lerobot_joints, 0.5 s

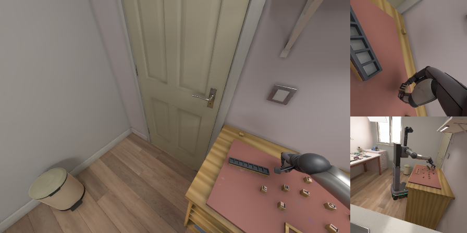R joints 89 101 82 108 -126 -55 30, 412 -500 905, -9 -29 -95, 96 -27 -1, 8, tips 13 26 104, 13 54 105, 6 38 54, -8 35 49. Torso joints 759. Base. Head 0 40. Camera 135 -3 1442, 77 0 -64, 0 -100 0
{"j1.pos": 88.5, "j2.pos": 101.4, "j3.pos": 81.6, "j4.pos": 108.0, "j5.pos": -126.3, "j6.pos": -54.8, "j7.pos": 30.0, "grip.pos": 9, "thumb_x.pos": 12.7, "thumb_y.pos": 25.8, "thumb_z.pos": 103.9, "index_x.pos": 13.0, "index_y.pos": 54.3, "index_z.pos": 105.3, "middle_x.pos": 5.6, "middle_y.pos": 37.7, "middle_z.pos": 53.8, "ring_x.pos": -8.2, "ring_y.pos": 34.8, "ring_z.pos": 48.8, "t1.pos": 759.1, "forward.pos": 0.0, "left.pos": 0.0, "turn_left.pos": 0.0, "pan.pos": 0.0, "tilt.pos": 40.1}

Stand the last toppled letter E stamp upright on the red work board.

{"j1.pos": 95.6, "j2.pos": 104.3, "j3.pos": 74.8, "j4.pos": 88.1, "j5.pos": -68.9, "j6.pos": -43.9, "j7.pos": -3.9, "grip.pos": 0, "thumb_x.pos": 13.0, "thumb_y.pos": 31.5, "thumb_z.pos": 102.4, "index_x.pos": 14.0, "index_y.pos": 48.6, "index_z.pos": 103.0, "middle_x.pos": 5.6, "middle_y.pos": 37.7, "middle_z.pos": 53.7, "ring_x.pos": -8.2, "ring_y.pos": 34.9, "ring_z.pos": 48.7, "t1.pos": 759.1, "forward.pos": -0.1, "left.pos": 0.0, "turn_left.pos": 0.0, "pan.pos": 0.1, "tilt.pos": 40.1}
